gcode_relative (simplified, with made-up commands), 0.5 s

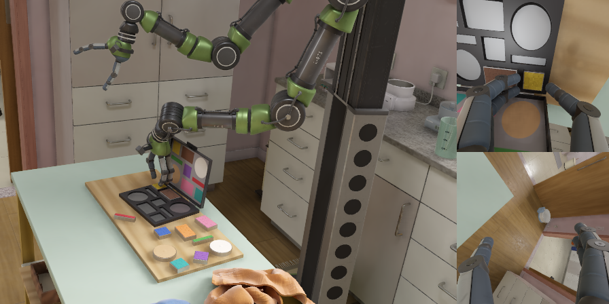R 756 -208 341, 77 -1 -64, 62 -23 75, 126, tips 0 -75 146, 12 74 147, -12 74 147. L 543 53 60, -3 5 -100, 47 -88 -6, 41, tips 0 29 145, 12 -28 147, -12 -28 147. Camera 681 1605 871, -21 -89 -41, -98 19 9

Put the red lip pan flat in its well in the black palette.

T1 G91 G1 X0.0 Y0.1 Z0.0
T2 G91 G1 X44.3 Y69.5 Z25.1 A-1.4 B-0.6 C16.3 S85.0
T2 M100 (thumb) 0.0 17.9 0.1
T2 M100 (index) 0.0 -17.8 0.0
T2 M100 (middle) 0.0 -17.8 0.0
